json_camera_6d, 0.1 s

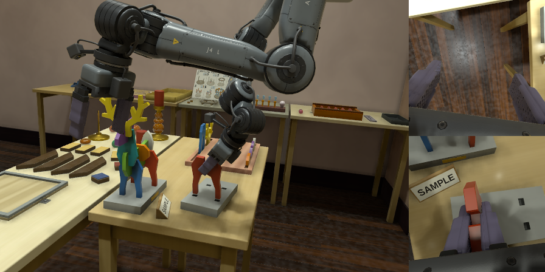R 4 95 994, -54 65 54, 37 -40 84, 15. L -210 -15 669, -28 92 29, 53 -10 84, 94. Base. Camera 452, 6 -97 -25
{"right": {"position": [0.004, 0.095, 0.994], "rotation": [-0.757, -0.653, 0.026, 0.370, -0.395, 0.841], "gripper": 0.015}, "left": {"position": [-0.210, -0.015, 0.669], "rotation": [-0.801, -0.385, 0.459, 0.531, -0.103, 0.841], "gripper": 0.094}, "base": [0.000, 0.000, 0.000]}

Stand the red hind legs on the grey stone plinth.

{"right": {"position": [0.004, 0.097, 0.996], "rotation": [-0.756, -0.654, 0.024, 0.369, -0.395, 0.841], "gripper": 0.000}, "left": {"position": [-0.210, -0.015, 0.669], "rotation": [-0.801, -0.385, 0.459, 0.531, -0.103, 0.841], "gripper": 0.094}, "base": [0.000, 0.000, 0.000]}
